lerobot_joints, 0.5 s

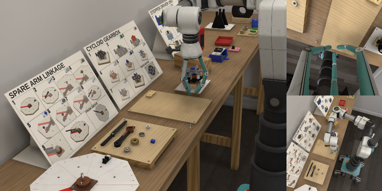R joints 87 18 -89 117 -95 93 18, 321 52 103, 0 -1 -100, -14 -99 1, 22, tips 0 -18 199, 15 8 199, -15 9 200. Torso joints 340. Camera -207 1316 770, 46 -77 -44, -87 -48 -6
{"j1.pos": 87.4, "j2.pos": 17.6, "j3.pos": -88.9, "j4.pos": 117.0, "j5.pos": -94.5, "j6.pos": 92.6, "j7.pos": 17.6, "grip.pos": 13, "thumb_x.pos": 0.0, "thumb_y.pos": -17.6, "thumb_z.pos": 199.4, "index_x.pos": 15.1, "index_y.pos": 8.3, "index_z.pos": 199.2, "middle_x.pos": -14.7, "middle_y.pos": 8.8, "middle_z.pos": 199.8, "t1.pos": 339.7}

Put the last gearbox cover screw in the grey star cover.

{"j1.pos": 82.7, "j2.pos": 2.9, "j3.pos": -94.1, "j4.pos": 107.8, "j5.pos": -101.2, "j6.pos": 89.0, "j7.pos": 15.9, "grip.pos": 13, "thumb_x.pos": 0.0, "thumb_y.pos": -17.9, "thumb_z.pos": 199.4, "index_x.pos": 15.2, "index_y.pos": 8.5, "index_z.pos": 199.2, "middle_x.pos": -15.0, "middle_y.pos": 9.3, "middle_z.pos": 199.7, "t1.pos": 339.7}
